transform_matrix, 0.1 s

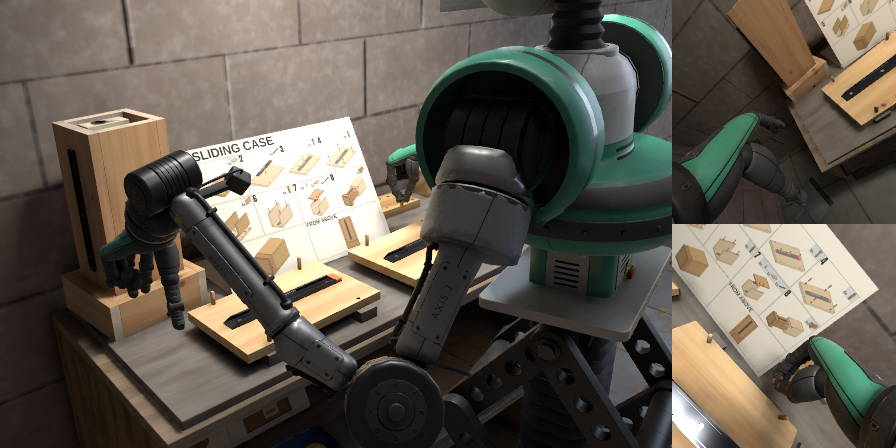R 450 -332 950, 0 -1 -100, 100 7 0, 0, tips 15 39 124, 24 51 126, 6 53 125, -10 41 61, -21 40 55. L 396 401 1041, 0 0 -100, -97 26 0, 96, tips 15 12 123, 24 -105 124, 7 -106 126, -10 -40 66, -21 -39 59. Base. Camera -230 867 1454, 54 -75 -38, -82 -58 -3
right matrix: -0.069 0.998 0.003 0.450 0.998 0.069 -0.010 -0.332 -0.010 0.003 -1.000 0.950; gripper: 0.000; thumb: 0.015 0.039 0.124; index: 0.024 0.051 0.126; middle: 0.006 0.053 0.125; ring: -0.010 0.041 0.061; little: -0.021 0.040 0.055
left matrix: -0.261 -0.965 0.003 0.396 -0.965 0.261 -0.003 0.401 0.002 -0.003 -1.000 1.041; gripper: 0.096; thumb: 0.015 0.012 0.123; index: 0.024 -0.105 0.124; middle: 0.007 -0.106 0.126; ring: -0.010 -0.040 0.066; little: -0.021 -0.039 0.059
base: 0.000 0.000 0.000

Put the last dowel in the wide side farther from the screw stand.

right matrix: -0.089 0.996 -0.010 0.432 0.996 0.089 -0.005 -0.277 -0.005 -0.011 -1.000 0.949; thumb: 0.016 0.043 0.123; index: 0.023 0.049 0.125; middle: 0.006 0.051 0.124
left matrix: -0.261 -0.965 0.003 0.397 -0.965 0.261 -0.002 0.401 0.002 -0.003 -1.000 1.041; index: 0.023 -0.106 0.125
